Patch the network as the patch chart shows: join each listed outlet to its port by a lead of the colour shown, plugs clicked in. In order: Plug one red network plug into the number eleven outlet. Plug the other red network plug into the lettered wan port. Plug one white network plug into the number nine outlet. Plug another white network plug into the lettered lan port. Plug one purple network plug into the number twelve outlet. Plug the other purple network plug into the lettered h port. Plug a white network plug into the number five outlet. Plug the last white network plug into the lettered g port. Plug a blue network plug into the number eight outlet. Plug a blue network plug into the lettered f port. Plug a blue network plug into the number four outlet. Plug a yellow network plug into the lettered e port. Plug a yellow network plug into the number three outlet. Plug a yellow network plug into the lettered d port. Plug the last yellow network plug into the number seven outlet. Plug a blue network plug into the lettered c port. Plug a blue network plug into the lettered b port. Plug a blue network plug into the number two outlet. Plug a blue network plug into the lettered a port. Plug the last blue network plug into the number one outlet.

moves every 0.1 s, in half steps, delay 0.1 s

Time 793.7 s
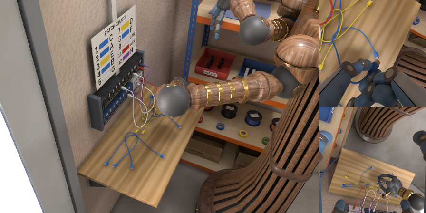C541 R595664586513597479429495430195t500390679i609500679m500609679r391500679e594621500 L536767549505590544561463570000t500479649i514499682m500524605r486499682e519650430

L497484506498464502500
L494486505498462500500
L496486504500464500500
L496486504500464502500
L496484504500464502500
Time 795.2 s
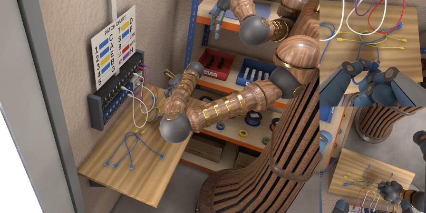C541 R595664586513597480429495430195t500390679i609500679m500609679r391500679e594621500 L527748555469588537469454583000t500479649i514499682m500524605r486499682e523679429

L493462515510466497500
L491458515510468499500
L491448515510472501500
L489438513510478501500
L489424513508484501500
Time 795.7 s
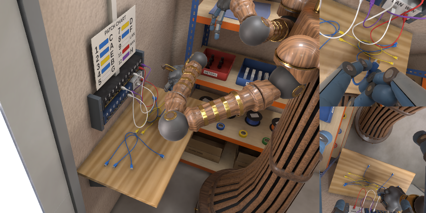C541 R595664586513597480429495430195t500390679i609500679m500609679r391500679e594621500 L523736558460585535446447565000t500479648i514499682m500524605r486499682e522683435

L487412513506486501500
L487406515506490501500
L487402515506492503500
L487400513504492504500e483444518
L487400513504492504500e485442517
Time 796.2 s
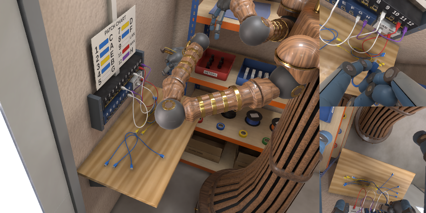C541 R595664586513597480429495430195t500390679i609500679m500609679r391500679e594621500 L519711562455582536440442555000t500479649i514499682m500524605r486499682e519674440

L487402513506492503500
L485404513506492503500
L487414513506492503500
L491428511504494502500
L495448507502496502500
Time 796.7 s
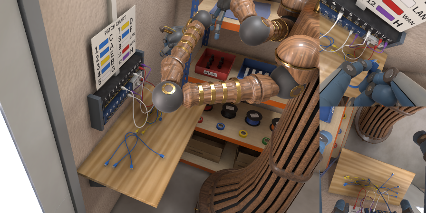C541 R595664586513597480429495430195t500390679i609500679m500609679r391500679e594621500 L515687564450579537437438548000t500479648i514499682m500524605r486499682e516659445

L499464506502498502500
L500482504
L502494502
hold
hold
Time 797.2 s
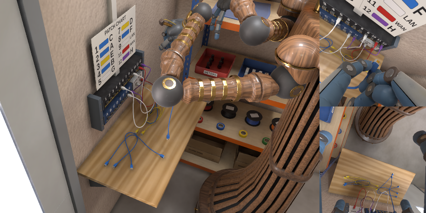C541 R595664586513597480429495430195t500390679i609500679m500609679r391500679e594621500 L513679565449578537437437546000t500479649i514499682m500524605r486499682e515654447

hold
hold
L504500504
hold
hold
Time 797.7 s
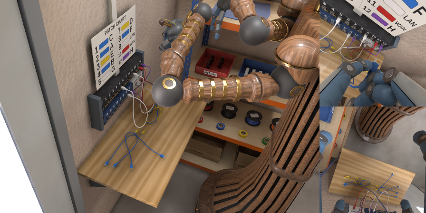C541 R595664586513597480429495430195t500390679i609500679m500609679r391500679e594621500 L513679565449578537437437546000t500479648i514499682m500524605r486499682e515654447

L504498502
hold
hold
hold
hold
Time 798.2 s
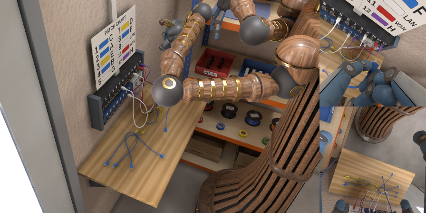C541 R595664586513597480429495430195t500390679i609500679m500609679r391500679e594621500 L513679566449578537437437546000t500479649i514499682m500524605r486499682e515655447

hold
hold
hold
hold
hold
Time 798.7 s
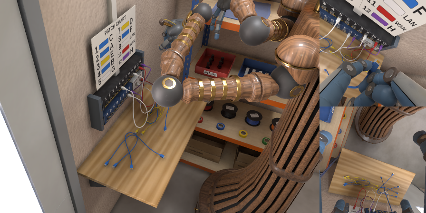C541 R595664586513597480429495430195t500390679i609500679m500609679r391500679e594621500 L513679566449578537437437546000t500479648i514499682m500524605r486499682e515654447

hold
hold
hold
hold
hold
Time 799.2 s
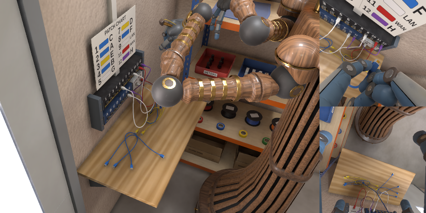C541 R595664586513597480429495430195t500390679i609500679m500609679r391500679e594621500 L513679566449578537437437546000t500479648i514499682m500524605r486499682e515654447

hold
hold
hold
hold
hold
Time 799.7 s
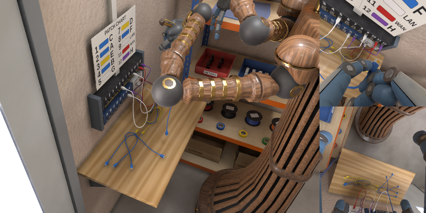C541 R595664586513597480429495430195t500390679i609500679m500609679r391500679e594621500 L513679566449578537437437546000t500479649i514499682m500524605r486499682e515655447

hold
hold
L504510502
L504526502498498502500
L504544502
